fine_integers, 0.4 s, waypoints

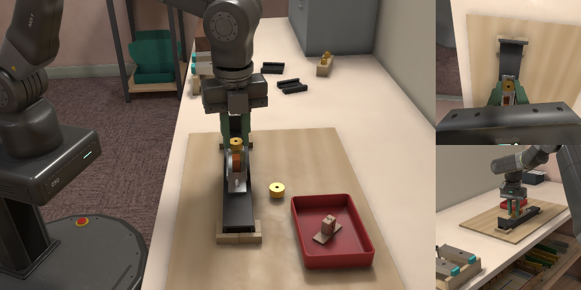R 647 -45 72, 0 0 -100, 86 52 0, 24. Camera 889 -666 482, -35 77 -53, 92 38 -6
64666,-4511,7222,-15411,-27351,21,2404

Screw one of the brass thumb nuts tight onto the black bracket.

64672,-4537,7238,-25679,-18041,26,1819
